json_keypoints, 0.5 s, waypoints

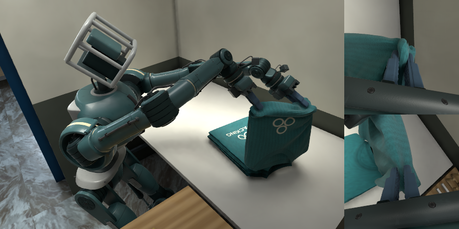R 596 24 1175, 63 -9 -77, 33 -87 37, 10. L 763 115 1135, 78 -20 -60, 35 -66 67, 11. Base. Camera 508 -767 1640, -23 81 -53, 97 22 -9
{"right": {"points": [520.0, 34.7, 1267.6, 590.7, 37.0, 1169.5, 600.7, 11.0, 1180.6]}, "left": {"points": [670.2, 139.2, 1206.7, 768.7, 104.9, 1145.3, 757.9, 125.4, 1124.5]}, "base": [0.0, 0.0, 0.000]}

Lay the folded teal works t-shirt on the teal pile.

{"right": {"points": [552.2, 30.5, 1258.1, 628.2, 33.0, 1164.4, 637.9, 11.3, 1175.3]}, "left": {"points": [692.8, 146.5, 1192.2, 797.7, 118.3, 1139.3, 787.9, 133.7, 1118.8]}, "base": [0.0, 0.2, 0.000]}
